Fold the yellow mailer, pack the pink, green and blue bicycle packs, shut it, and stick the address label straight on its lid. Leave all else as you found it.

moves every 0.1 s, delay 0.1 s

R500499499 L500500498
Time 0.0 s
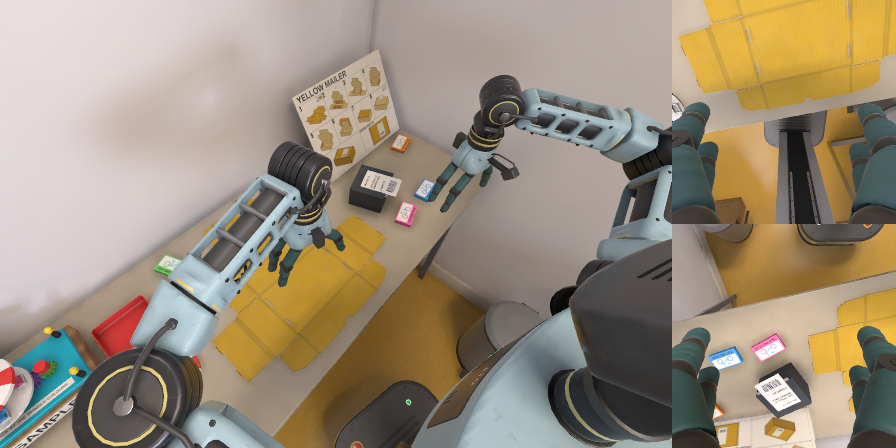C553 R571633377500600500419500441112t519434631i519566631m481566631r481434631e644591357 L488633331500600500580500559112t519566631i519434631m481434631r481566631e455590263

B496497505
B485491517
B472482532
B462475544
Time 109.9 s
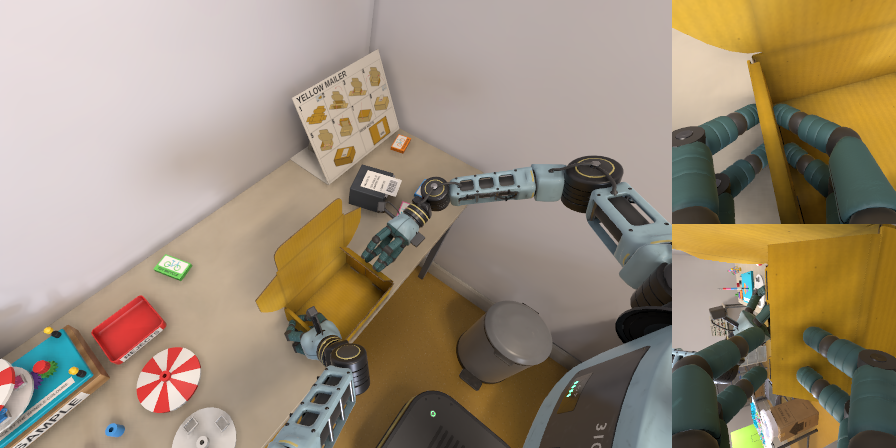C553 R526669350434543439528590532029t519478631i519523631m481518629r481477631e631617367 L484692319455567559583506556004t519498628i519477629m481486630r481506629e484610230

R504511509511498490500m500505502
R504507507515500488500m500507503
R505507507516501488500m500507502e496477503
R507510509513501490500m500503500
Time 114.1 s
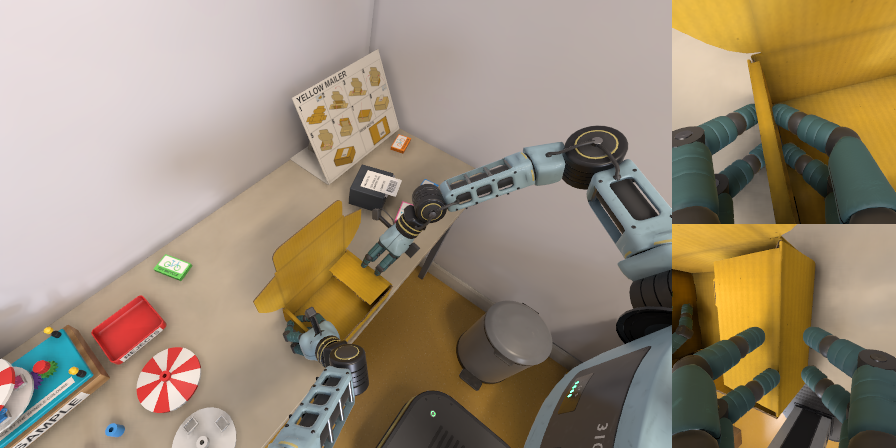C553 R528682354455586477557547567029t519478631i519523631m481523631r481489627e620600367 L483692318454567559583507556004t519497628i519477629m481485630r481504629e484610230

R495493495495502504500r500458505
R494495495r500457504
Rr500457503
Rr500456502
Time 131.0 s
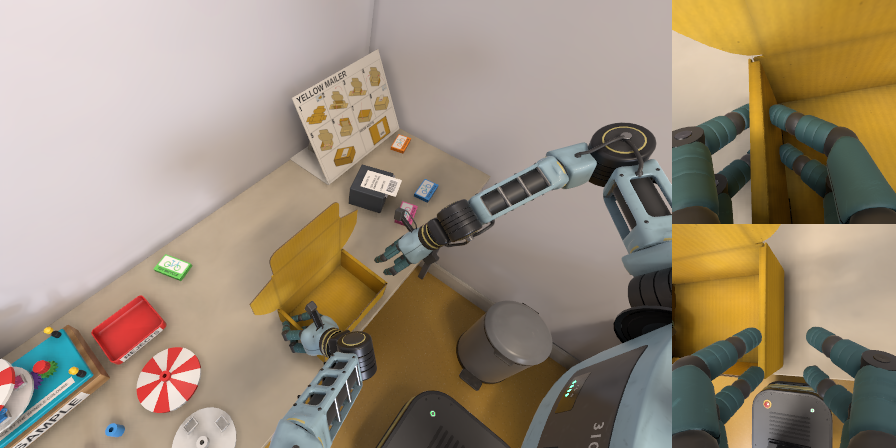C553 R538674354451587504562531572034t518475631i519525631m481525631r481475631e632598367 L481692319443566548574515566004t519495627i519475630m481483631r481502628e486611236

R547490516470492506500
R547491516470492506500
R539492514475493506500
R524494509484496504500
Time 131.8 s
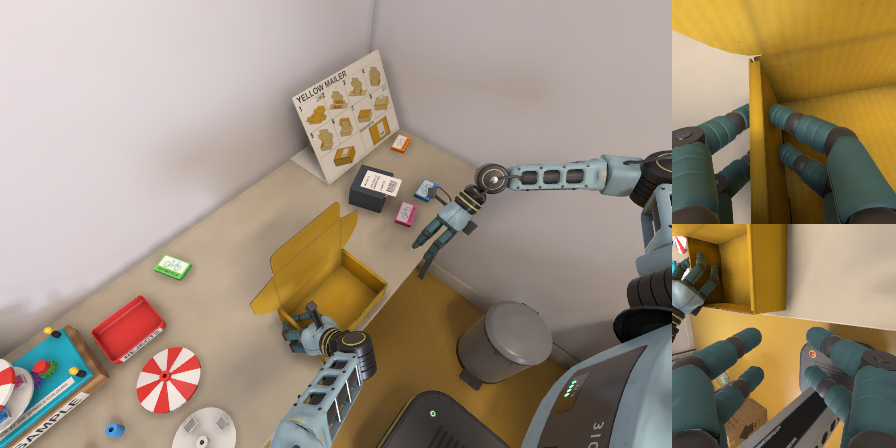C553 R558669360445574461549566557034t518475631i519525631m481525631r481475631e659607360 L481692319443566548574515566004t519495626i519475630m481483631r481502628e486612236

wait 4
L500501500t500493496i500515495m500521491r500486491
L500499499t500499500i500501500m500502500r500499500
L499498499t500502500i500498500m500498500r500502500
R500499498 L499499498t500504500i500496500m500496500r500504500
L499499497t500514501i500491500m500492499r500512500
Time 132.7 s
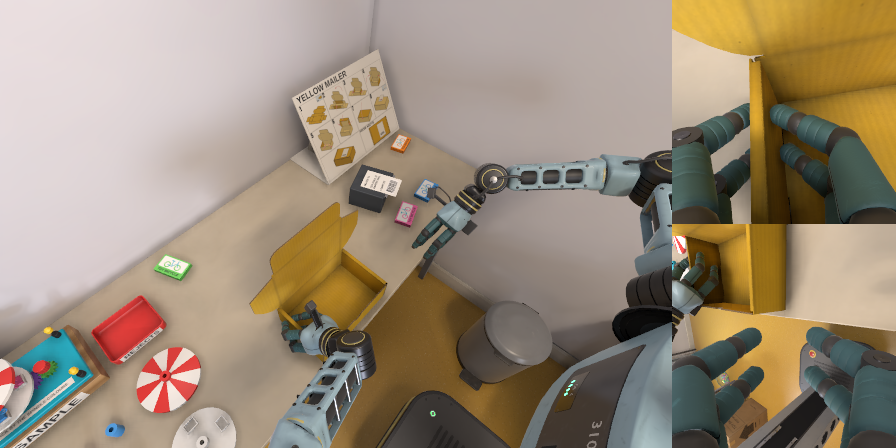C553 R558669360445574461549566556034t518475631i519525631m481525631r481475631e659607360 L481692319443566548574515566008t519497627i519473630m481480631r481504629e486611235

L499499496t500528503i500484501m500484500r500523502
L499499496t500524503i500490501m500490500r500519502
L499498496t500516502i500497500m500498500
L502494494500499499500i500505500m500504500
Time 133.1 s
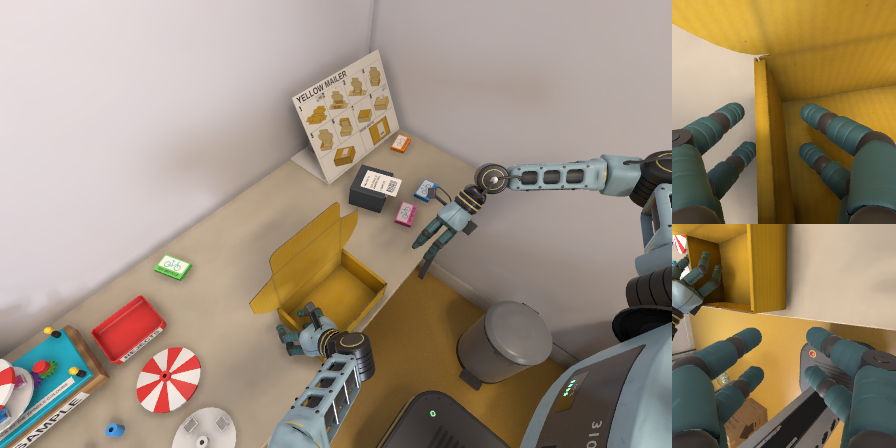C553 R558669360445574461549566557034t518475631i519525631m481525631r481475631e660607360 L480692318443566549574515566046t519523630i519461631m481469631r481523630e485611234

L505488490500498497500i500508500
L510483487499495493500t499502501i500509500r500502501
L514478485498492488500i500508500
L516472485497491484500
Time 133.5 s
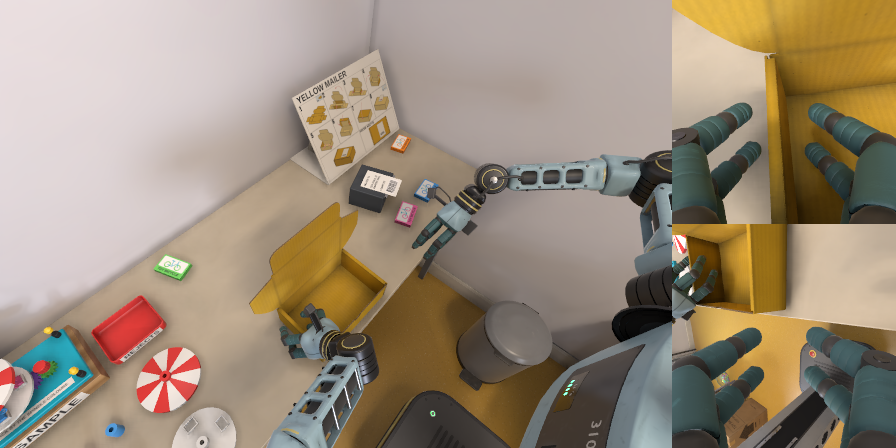C553 R558669360445574461549566557034t518475631i519525631m481525631r481475631e659607360 L482688315445569546572512568042t519527631i519469631m481473631r481527631e484609232

L516468488496492482500
L514468495495494483500
L512472505494497485500e502481502
L512481521494499487500e506487519
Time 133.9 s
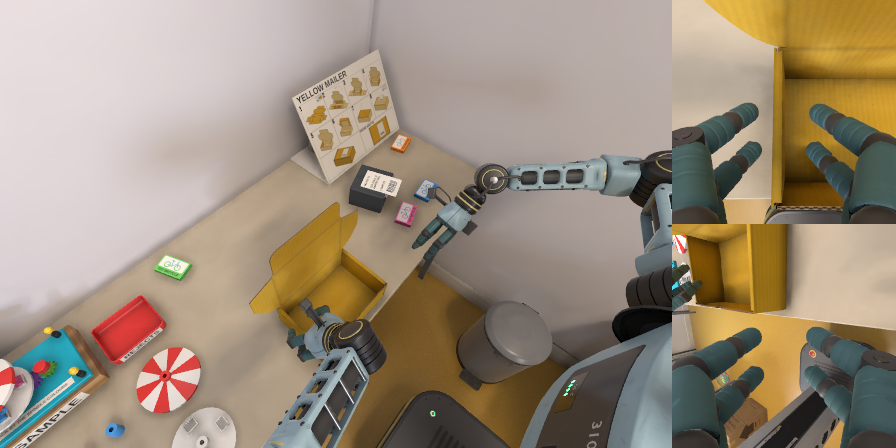C553 R558669360445574461549566557034t518475631i519525631m481525631r481475631e659607360 L488678311456582538567501574039t518528631i519472631m481473631r481528631e483602227

L512490536494500490500
L513498543494500492500
L514505543495500493500
L515516537497500495500
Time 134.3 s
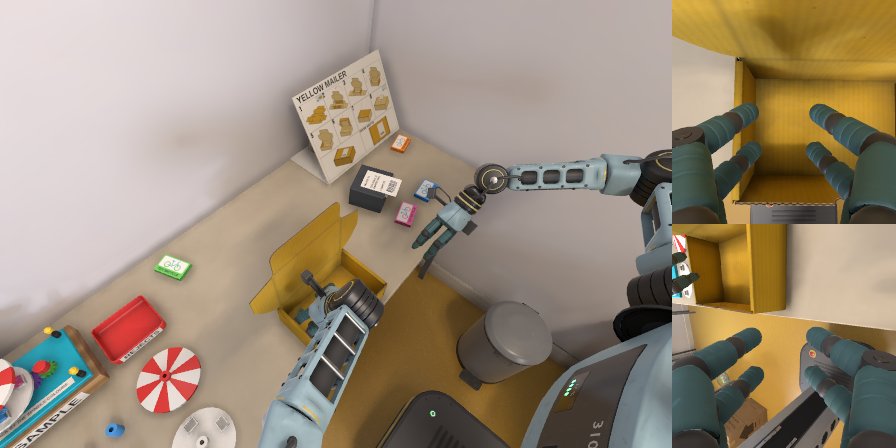C553 R558669360445574462549566557034t518475631i519525631m481525631r481475631e659607360 L491675321465588532567499574039t518528631i519472631m481473631r481528631e486600236

L515527530
L512538521
L508542513
L504532505
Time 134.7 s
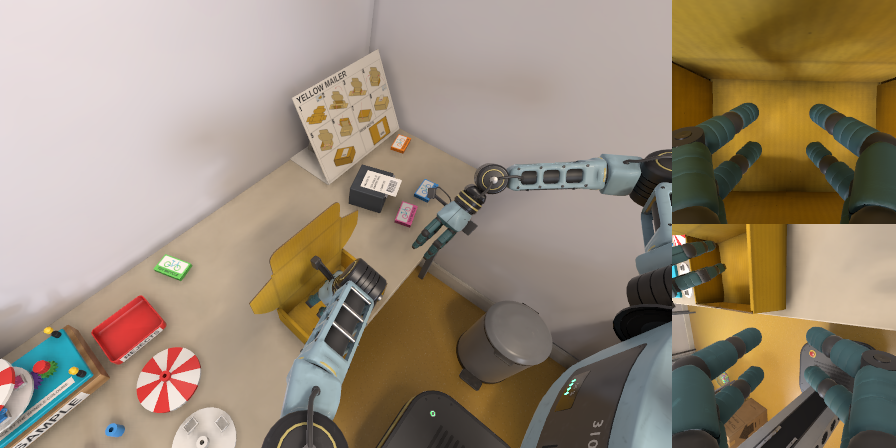C553 R558669360445574462549566557034t518475631i519525631m481525631r481475631e659607360 L497685334470591528567499575039t518528631i519472631m481473631r481528631e492606249

L502517500
hold
hold
hold
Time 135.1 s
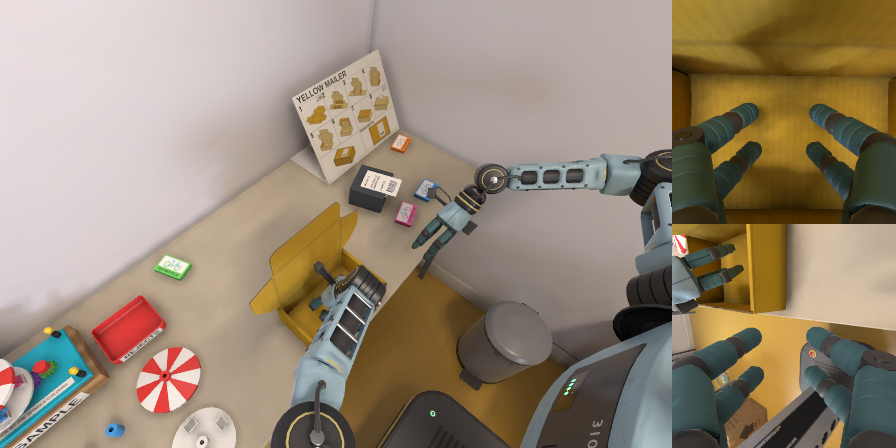C553 R558669360445574461549566557034t518475631i519525631m481525631r481475631e659607360 L498691335469591529567499574039t518528631i519472631m481473631r481528631e494611251

L495479494499501501500
L491460487
L487452478
L485459470501500502500e484473469
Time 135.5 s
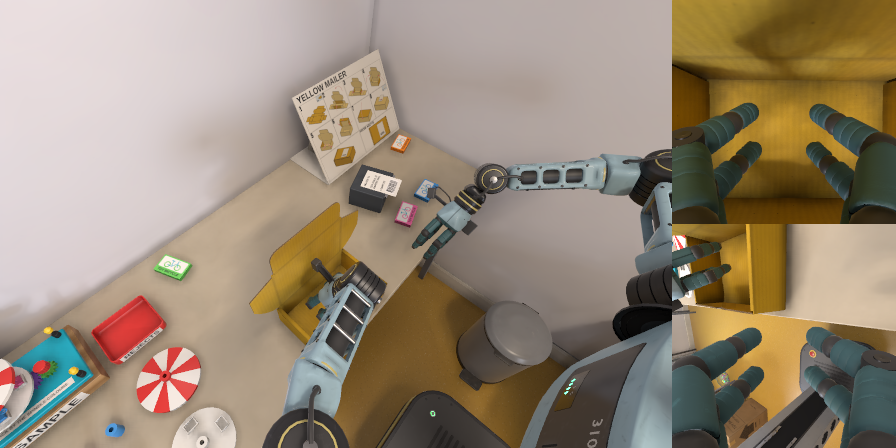C553 R558669360445574461549566556034t518475631i519525631m481525631r481475631e659607360 L497685333469591529567500574039t518528631i519472631m481473631r481528631e492607249

R500499499500500500500 L483474461503500505500e483477461
R500499499 L483487455505500507500
L485498456506500509500
L486506464507500510500
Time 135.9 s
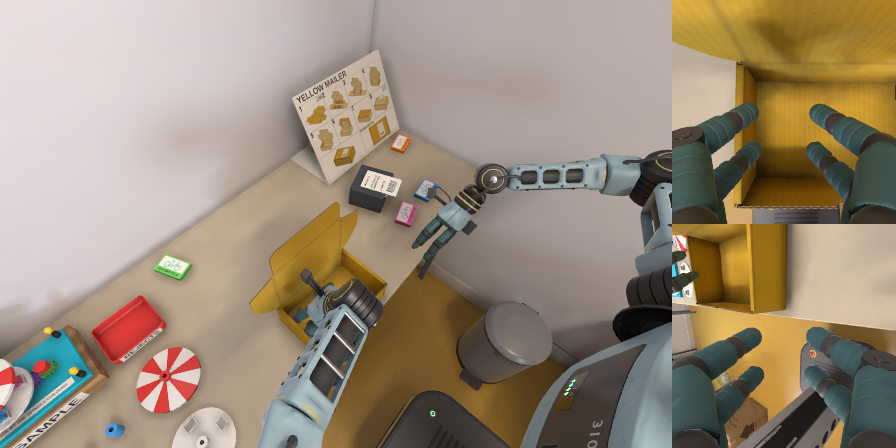C553 R558669360445574461549566556034t518475631i519525631m481525631r481475631e659607360 L491674322465588532568500574039t518528631i519472631m481473631r481528631e486599236

L485517478506500513500
L483527491506500516500
L482532502505501516500
L483532508504501514500
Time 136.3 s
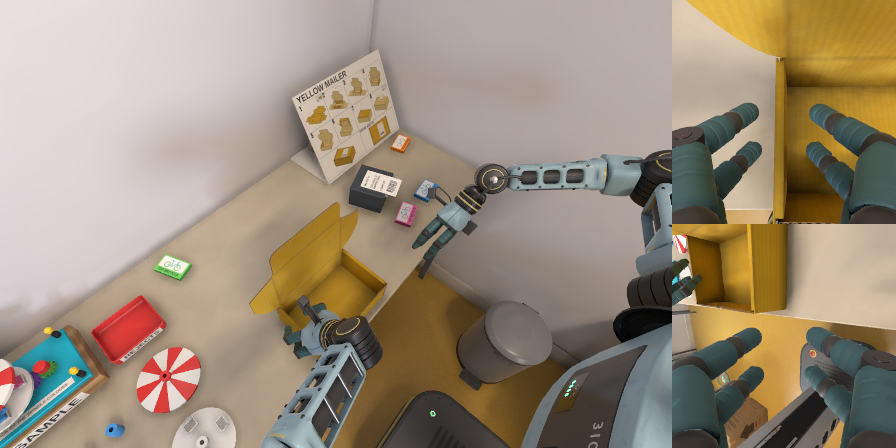C553 R558669360445574461549566556034t518475631i519525631m481525631r481475631e659607360 L484681313451577540567505574039t518528631i519472631m481473631r481528631e483601229

L483530512504501512500
L484528512503501511500
L489522509503501508500
L494517505503501506500
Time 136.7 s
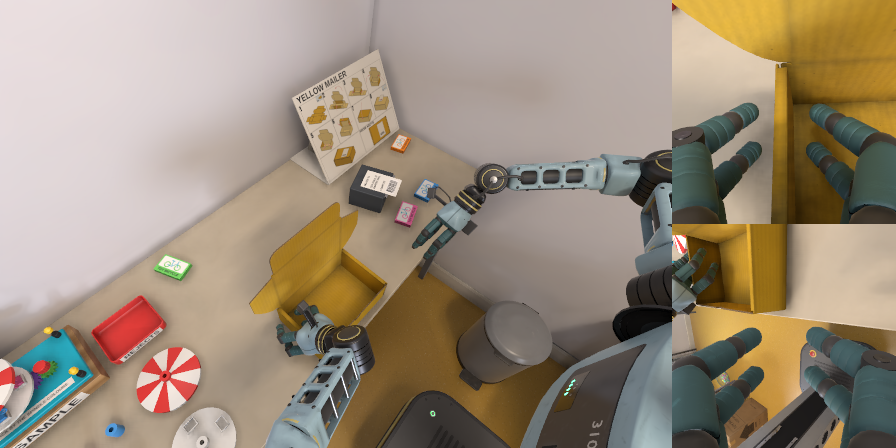C553 R558669360445574461549566556034t518475631i519525631m481525631r481475631e659607360 L478691317441568543567512573039t518528631i519472631m481473631r481528631e485610234

L498513502503500504500
L498513500
L497517500503500503500
L496518500
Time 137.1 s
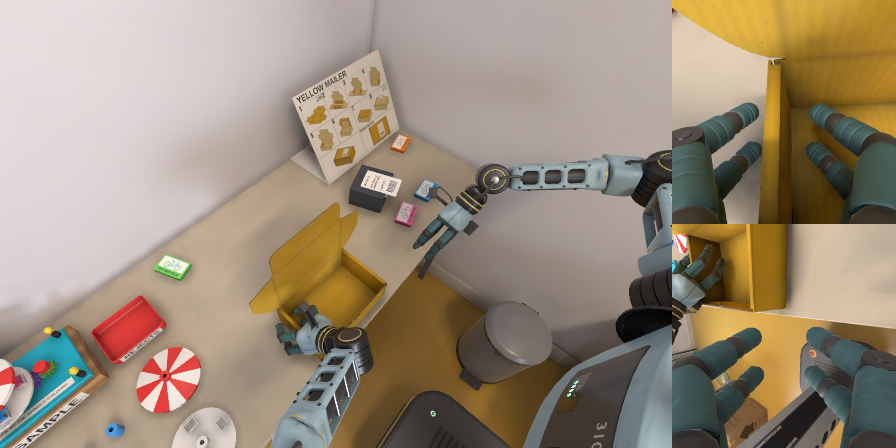C553 R559669360445574461549566556034t518475631i519525631m481525631r481475631e659607360 L477693319439566544567512573039t518528631i519472631m481473631r481528631e486613237

L496514499503500504500
hold
Lr500505502
Lr500506502
Lr500507503
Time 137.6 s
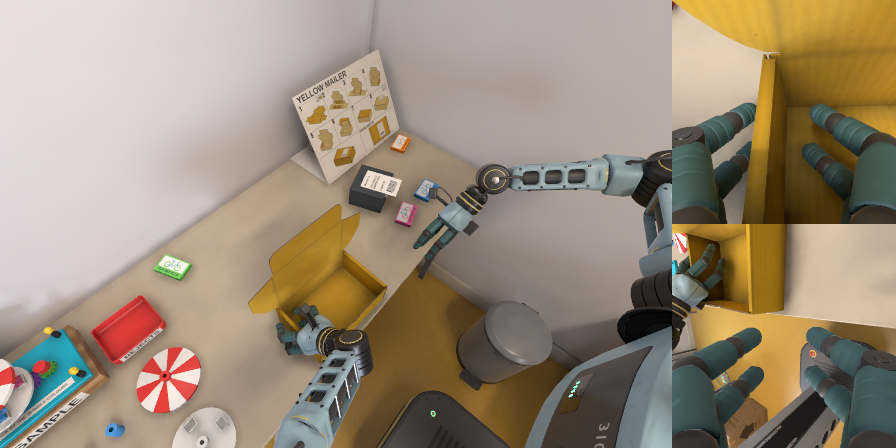C553 R559669360445574461549566556034t518475631i519525631m481525631r481475631e659607360 L477695319438564546567511574039t518528631i519472631m481473631r481524629e487615237

hold
Lr500508503
Lr500509503
L496508497500500502500
L497503497498500500500r500510504e500496501
L498496496498500500500r500511504e499490500
L501489495498500499500m500500499r500511503e498487498
L507479491498500496500
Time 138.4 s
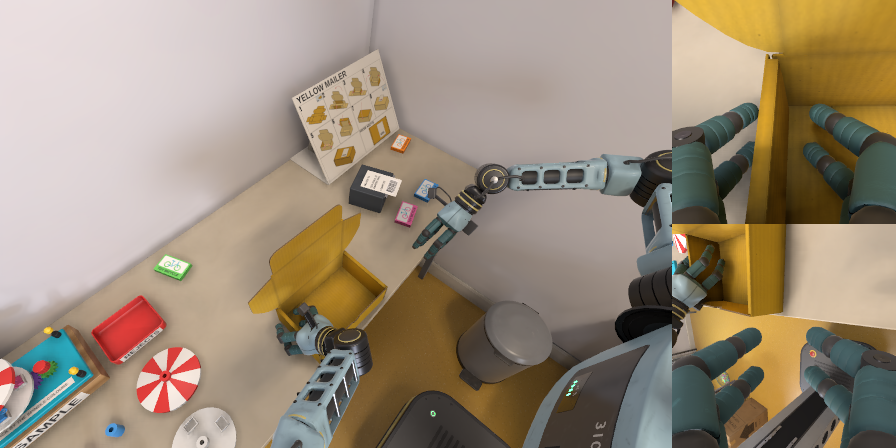C553 R559669360445574461549566556034t518475631i519525631m481525631r481475631e659607360 L477694319439565545567511574039t518528631i519472631m481473631r481525631e486613237

L516470487497500492500m500499500r500501500
L521462484496499487500m500500501r500495499
L523459485495499483500r500494498
L521463492494499482500r500495498
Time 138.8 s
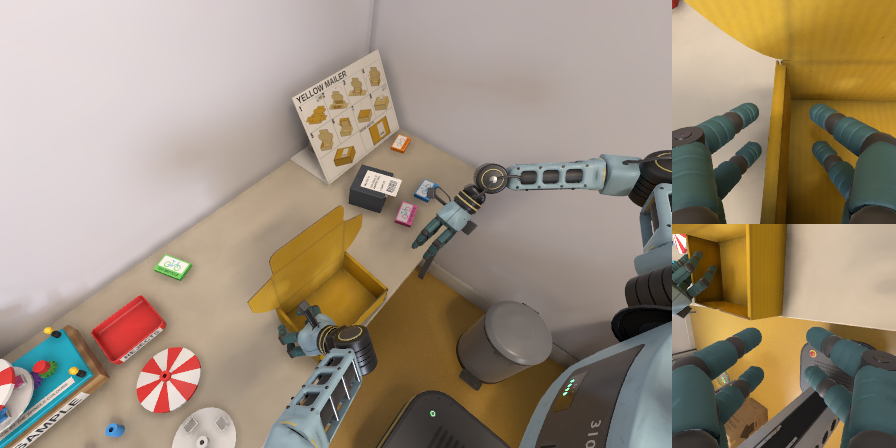C553 R558669360445574461549566556034t518475631i519525631m481525631r481475631e659607360 L480687316443570543567510573039t518528631i519472631m481473631r481533633e484606232

L518470501494500484500
L517481517494500486500
L516490531493500489500
L517498540493500490500
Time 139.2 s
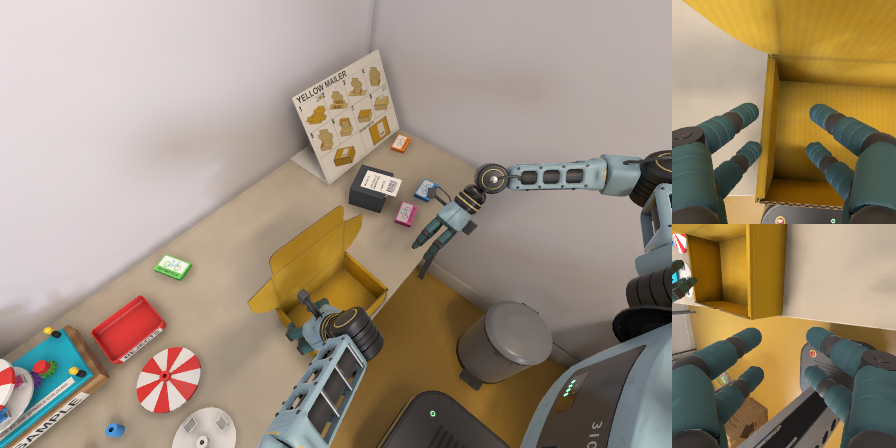C553 R558669360445574461549566556034t518475631i519525631m481525631r481475631e659607360 L488675315459584536568501574039t518528631i519472631m481473632r481527631e484599229

L517505541494500492500
L518516537496500495500
L518527531
L515539523500500499500e518522532
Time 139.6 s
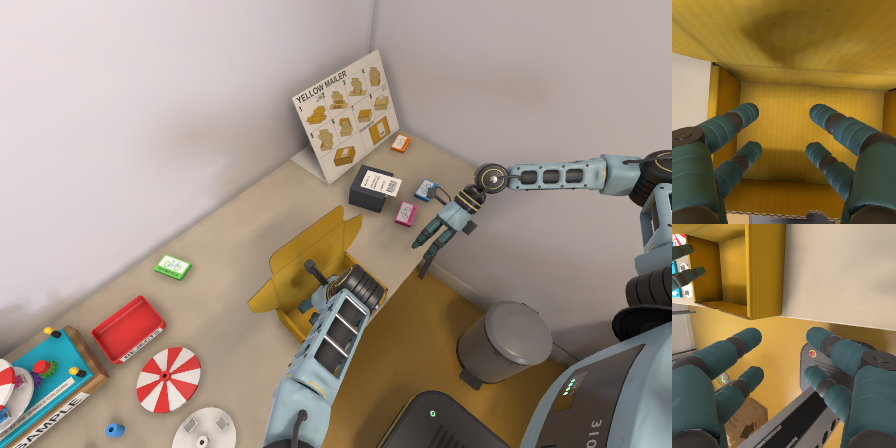C553 R558669360445574461549566556034t518475631i519525631m481525631r481475631e659607360 L494677329468590528567501574039t518528631i519472631m481473632r481527631e490602244

L511544515e516526525
L507533507
L503518502
hold
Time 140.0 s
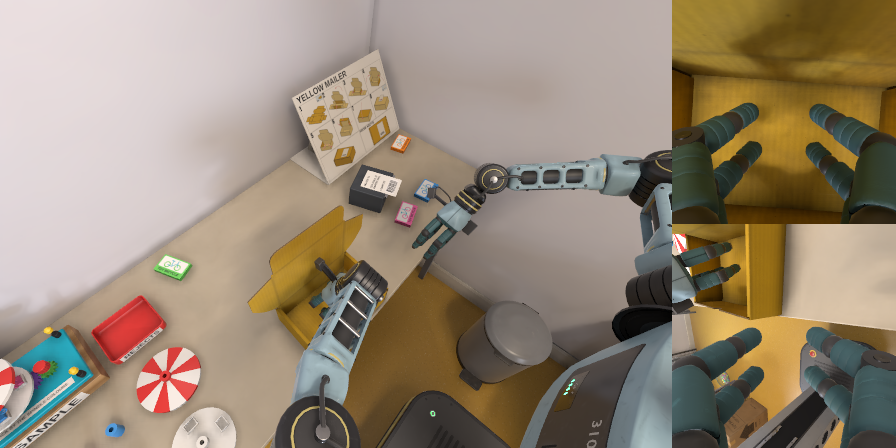C553 R558669360445574461549566556034t518475631i519525631m481525631r481475631e659607360 L498690335469591527567501574039t518528631i519472631m481473632r481527631e495609253

hold
hold
hold
L500500498
L501499497 B501500500
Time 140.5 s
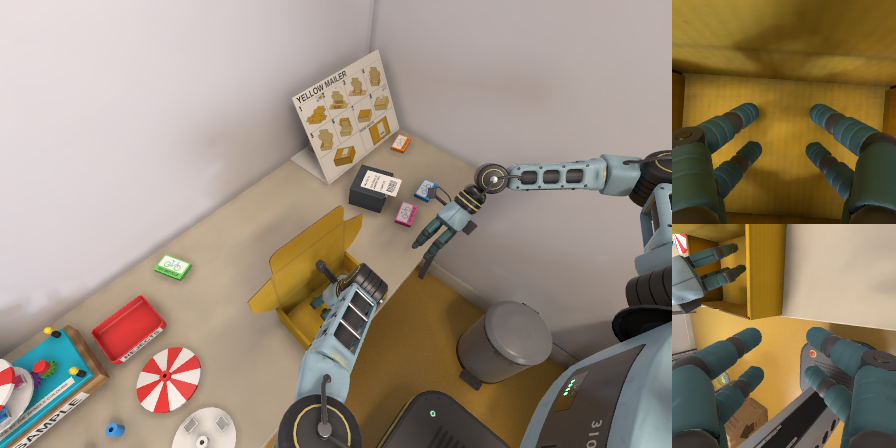C553 R558669360445574461549566556034t518475631i519525631m481525631r481475631e659607360 L499692336469591528567500574039t518528631i519472631m481473632r481527631e495610253

L502499496 B503499500
L503499495 B504499500
L503500495 B505499500
L504500494 B505499500
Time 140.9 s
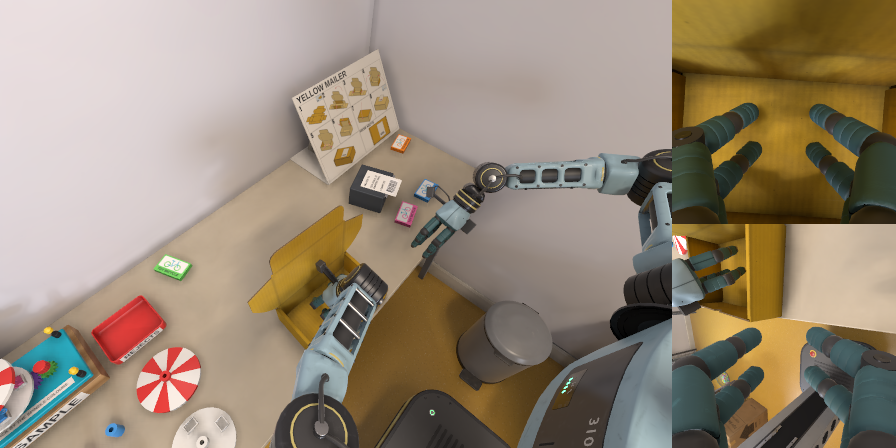C553 R558669361445574461549566556034t518475631i519525631m481525631r481475631e659607361 L499692336469591528567500574039t518528631i519472631m481473632r481527631e495610253

L505500493 B506499500
L506500492 B507499500
L506499491 B509498500
L506500490 B510498500
